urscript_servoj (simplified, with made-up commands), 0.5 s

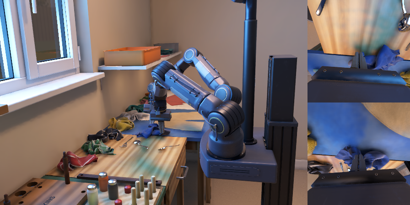R joints 32 44 11 80 -3 59 -123, 507 -332 808, 0 44 -90, -98 -16 -7, 2. L joints -34 73 22 69 -38 53 -21, 422 -235 805, 0 -16 -99, 100 0 0, 1. Torso joints 467. Base. Camera 41 1355 1353, 25 -94 -23, -97 -25 -4
right: servoj([0.5671, 0.7744, 0.1885, 1.3889, -0.0466, 1.0327, -2.1508])
right: rq_move(251)
left: servoj([-0.5961, 1.2788, 0.3897, 1.2045, -0.6582, 0.9298, -0.3627])
left: rq_move(252)
set_torso([0.467])
set_base([0.000, 0.000, 0.0000])

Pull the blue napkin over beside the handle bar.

right: servoj([0.4421, 0.6809, 0.1216, 1.5044, -0.1462, 0.9496, -2.0120])
right: rq_move(255)
left: servoj([-0.6047, 1.1719, 0.3706, 1.3023, -0.6379, 0.9941, -0.3026])
left: rq_move(244)
set_base([0.000, 0.000, -0.0002])
